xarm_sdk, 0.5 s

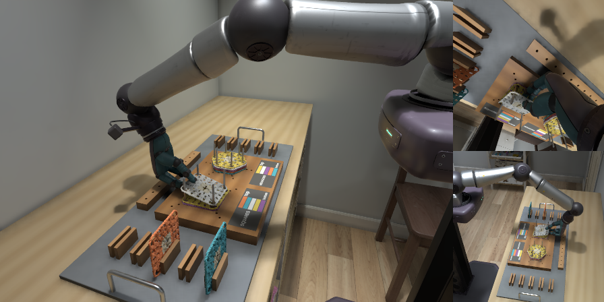R 550 87 72, -91 1 -40, 40 -3 -91, 0, tips 15 38 124, 23 53 125, 6 54 125, -10 43 56, -22 42 51. Base. Camera 277 588 421, 30 -85 -43, -94 -34 0
arm.set_servo_cartesian([550.3, 86.8, 71.7, -113.8, 1.1, 89.0])
arm.set_gripper_position(2)
arm.move_thumb(14.5, 38.5, 124.2)
arm.move_index(23.5, 52.9, 125.0)
arm.move_middle(5.8, 54.4, 124.5)
arm.move_ring(-10.3, 42.9, 55.6)
arm.move_little(-22.3, 42.0, 51.0)
base.move(0.0, 0.0, 0.0)

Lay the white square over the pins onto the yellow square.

arm.set_servo_cartesian([553.5, 86.6, 66.6, -132.1, 0.6, 89.7])
arm.set_gripper_position(72)
arm.move_thumb(14.8, 33.6, 124.1)
arm.move_index(24.1, 57.5, 125.3)
arm.move_middle(6.0, 59.0, 125.0)
arm.move_ring(-10.7, 42.3, 56.1)
arm.move_little(-21.7, 41.5, 51.1)
base.move(-0.1, 0.1, 0.0)
